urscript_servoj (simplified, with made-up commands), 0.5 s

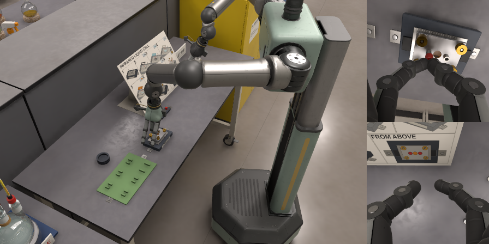R joints 100 75 -120 132 -65 -37 -108, 451 -374 143, 42 -16 -89, -36 -93 0, 17, tips 0 -18 145, 23 103 129, 0 16 146, -23 102 130. L joints 97 16 -124 82 -58 10 -128, 573 111 81, 1 0 -100, -26 -97 0, 0, tips 0 7 144, 23 -93 137, 0 -5 147, -23 -93 137. Torso joints 793. Base. Camera 369 1210 1146, 5 -74 -67, -100 -7 0
right: servoj([1.7506, 1.3045, -2.0912, 2.2967, -1.1307, -0.6383, -1.8844])
right: rq_move(221)
right: set_thumb([0.000, -0.018, 0.145])
right: set_index([0.023, 0.103, 0.129])
right: set_middle([0.000, 0.016, 0.146])
right: set_ring([-0.023, 0.102, 0.130])
left: servoj([1.6843, 0.2829, -2.1627, 1.4398, -1.0168, 0.1672, -2.2267])
left: rq_move(255)
left: set_thumb([0.000, 0.007, 0.144])
left: set_index([0.023, -0.093, 0.137])
left: set_middle([0.000, -0.005, 0.147])
left: set_ring([-0.023, -0.093, 0.137])
set_torso([0.793])
set_base([0.000, 0.000, 0.0000])

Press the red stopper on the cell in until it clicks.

right: servoj([1.7517, 1.2999, -2.0896, 2.2913, -1.1324, -0.6328, -1.8838])
right: set_thumb([0.000, -0.019, 0.145])
left: servoj([1.6628, 0.2739, -2.1715, 1.4168, -1.0036, 0.1671, -2.2369])
left: set_thumb([0.000, -0.005, 0.138])
left: set_index([0.023, -0.097, 0.134])
left: set_middle([0.000, 0.016, 0.135])
left: set_ring([-0.023, -0.097, 0.134])
set_torso([0.792])
set_base([0.000, 0.000, -0.0005])
